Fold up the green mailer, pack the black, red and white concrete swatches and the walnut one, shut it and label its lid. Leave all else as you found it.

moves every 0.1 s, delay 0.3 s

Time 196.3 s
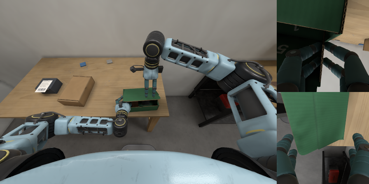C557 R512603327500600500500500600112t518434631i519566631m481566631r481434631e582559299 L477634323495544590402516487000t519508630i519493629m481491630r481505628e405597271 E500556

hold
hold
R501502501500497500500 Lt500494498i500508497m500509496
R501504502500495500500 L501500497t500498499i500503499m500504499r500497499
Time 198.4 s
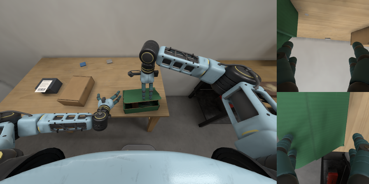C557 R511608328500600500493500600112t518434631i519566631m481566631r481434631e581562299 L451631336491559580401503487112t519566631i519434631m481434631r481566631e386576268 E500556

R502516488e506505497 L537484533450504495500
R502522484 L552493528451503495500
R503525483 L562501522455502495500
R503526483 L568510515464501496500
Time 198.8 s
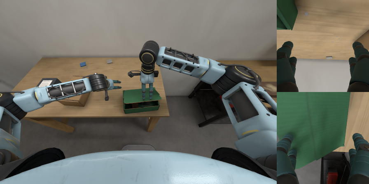C557 R511611326500600500493500600112t518434631i519566631m481566631r481434631e582563299 L456625350495592538400499490112t519566631i519434631m481434631r481566631e397569284 E500556

R502527484 L569518508476500497500
R501527485 L567525502487500499500
R501527487 L561528498
R500519491 L542522497
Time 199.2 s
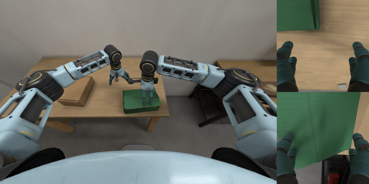C557 R511618322500600500493500600112t518434631i519566631m481566631r481434630e584566297 L474626355500600497400500493112t519566631i519434631m481434631r481566631e427568299 E500556

R500511495500499500500r500500501 L522514497
hold
R499500499 L500502499
hold
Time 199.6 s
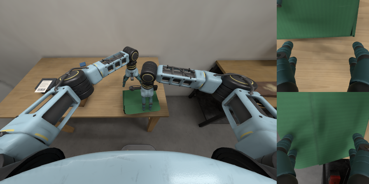C557 R511626318500600500493500600112t518434631i519566631m481566631r481434631e584570296 L493634355501599489400500493112t519566631i519434631m481434631r481566631e446570300 E500556

hold
hold
hold
hold
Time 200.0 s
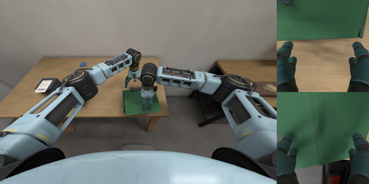C557 R511626318500600499492501600112t518434631i519566631m481566631r481434631e584570296 L493635355501599490400500493112t519566631i519434631m481434631r481566631e447570300 E500556

L498500498
hold
L498499498
hold
Rr500499500
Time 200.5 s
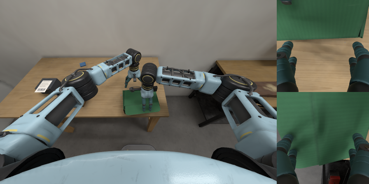C557 R511626318500600499492501600112t518434631i519566631m481566631r481434631e584570296 L493635355501599490400500493112t519566631i519434631m481434631r481566631e446570300 E500556

hold
Rr500500499
Rr500500499 L499501495500499500500
L498505490500497500500e491502500
R500500498 L497508487500496500500
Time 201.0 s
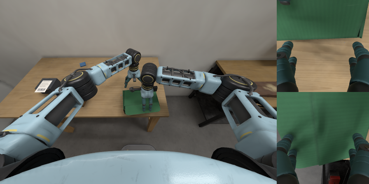C557 R511626318500600499492501600112t518434631i519566631m481566631r481434632e584570296 L493635355501599490400500492112t519566631i519434631m481434631r481566631e446570300 E500556

R501501497501498500500 L497511489500496500500
R502502496501497500500 L498512493
R503504495500496500500 L499512496
R503507495500497500500 L500509498
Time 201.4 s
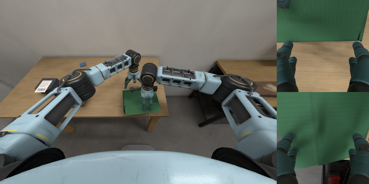C557 R511626318500600500492500600112t518434631i519566631m481566631r481434631e584570296 L492636353501600490401500489112t519566631i519434631m481434631r481566631e442571300 E500556

R502513493
R501519492 L500504499
R501523492t501499501 Lt500499500i500501500
R501524492504500500500
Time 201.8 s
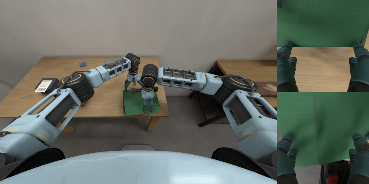C557 R512629317500600500488500599112t518434631i519566631m481566631r481434631e585571295 L492640352501599490401500488112t519567631i519433631m481434631r481566631e443573300 E500556

R501524492510500501500e506506495 Lt500498500
R501522493516500502500
R500519496520500503500 Li500501501
R500516499521500503500
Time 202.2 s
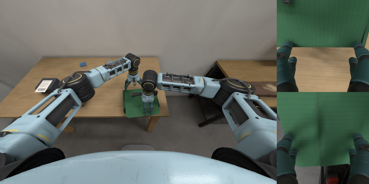C557 R513636315500600504488496599112t519433632i519566631m481566631r481434631e586574294 L492640353501599489401500488112t519567630i519433631m481434631r481566631e443573300 E500556

R499514502521500503500t500501500r500500501 Lt499498501
R500512502520500502500t500501499 L500502499i500502501
R500510496518500502500 Lt499498502
R501509492516500502500
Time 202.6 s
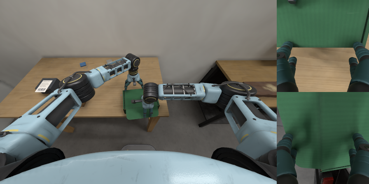C557 R513641315497597523489477597112t519433632i519566631m481566631r481434631e589576292 L492640353501599490401500488112t519567630i519433631m481434631r481566631e443573300 E500556

R501509492517500502500t499501500
R500509496518500502500 Li500502501
R499509501519500502500r500502501 Lt500497501
R498503508515500502500r500503501
